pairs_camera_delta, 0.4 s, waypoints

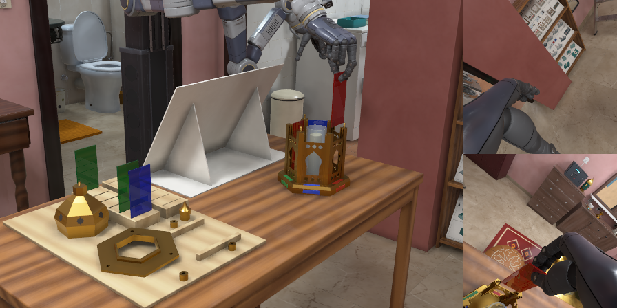R 257 -185 1345, 8 96 25, 74 11 -66, 0, tips 15 40 124, 24 52 125, 6 53 125, -10 42 56, -22 42 50. L 317 -387 2285, -1 94 33, -93 11 -36, 96, tips 15 12 123, 21 -106 124, 4 -106 125, -13 -107 122, -28 -104 102. Base. Camera 553, 1 -94 -33

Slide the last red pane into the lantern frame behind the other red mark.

R: position x=-1 y=+9 z=+4 rotation rx=+0.4 ry=+0.4 rz=+0.4 thumb thumb_x=+2 thumb_y=+16 thumb_z=-6 index index_x=-3 index_y=-8 index_z=-4 middle middle_x=+0 middle_y=-8 middle_z=-4 ring ring_x=+0 ring_y=+0 ring_z=+0 little little_x=+1 little_y=-1 little_z=+0 | L: position x=-1 y=+0 z=-1 rotation rx=+0.5 ry=+0.6 rz=-0.1 | base forward=+0 left=+0 turn_left=+0.0
